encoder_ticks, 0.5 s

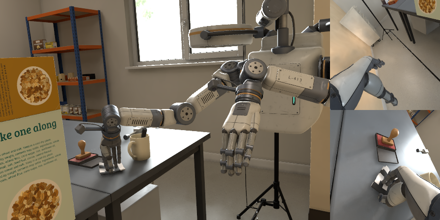R joints 55 24 25 42 -38 -101 86, 444 -520 758, 5 11 -99, -59 -80 -12, 31, tips 15 23 124, 21 69 125, 4 70 125, -12 71 122, -27 73 110. L joints 77 13 -68 87 41 -93 63, 531 -16 891, 0 0 -100, -100 0 0, 96, tips 15 12 123, 21 -106 124, 4 -106 125, -13 -107 122, -28 -104 102. Torso joints 463. Camera 1153 202 1136, -82 -54 -17, -54 84 -7
2670,2326,2328,2529,1621,902,3021,31,15,23,124,21,69,125,4,70,125,-12,71,122,-27,73,110,2926,2192,1272,3039,2520,994,2770,96,15,12,123,21,-106,124,4,-106,125,-13,-107,122,-28,-104,102,463

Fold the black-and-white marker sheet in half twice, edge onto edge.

2626,2309,2325,2604,1639,899,2958,32,15,23,125,21,71,126,4,70,125,-12,70,122,-27,72,110,2926,2191,1272,3037,2520,994,2770,96,15,12,123,21,-106,124,4,-106,125,-13,-107,122,-28,-104,102,462
